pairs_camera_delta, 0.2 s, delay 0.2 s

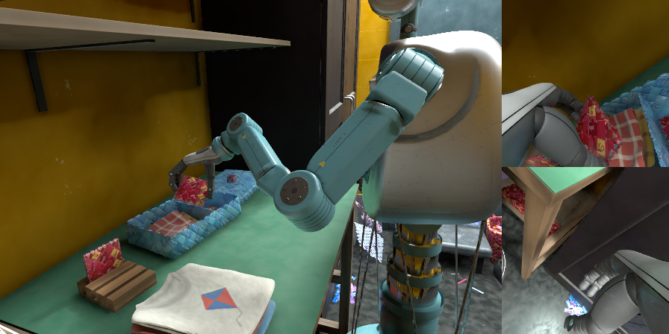R 496 98 1382, 36 92 15, -85 26 46, 42, tips 15 18 124, 21 75 126, 4 75 125. L -156 61 922, -22 92 31, 97 25 -6, 79, tips 15 3 125, 21 -91 126, 4 -92 125. Base. Camera 1258, -5 -95 -30

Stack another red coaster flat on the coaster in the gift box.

R: position x=+0 y=+0 z=+0 thumb thumb_x=+0 thumb_y=+0 thumb_z=+0 index index_x=+0 index_y=+0 index_z=+0 middle middle_x=+0 middle_y=+0 middle_z=+0 | L: position x=+21 y=-3 z=+91 rotation rx=-20.5 ry=+18.1 rz=+0.6 grip=-15 thumb thumb_x=+0 thumb_y=-11 thumb_z=+1 index index_x=+0 index_y=+7 index_z=+0 middle middle_x=+0 middle_y=+4 middle_z=+0 | base forward=+0 left=+0 turn_left=+0.0
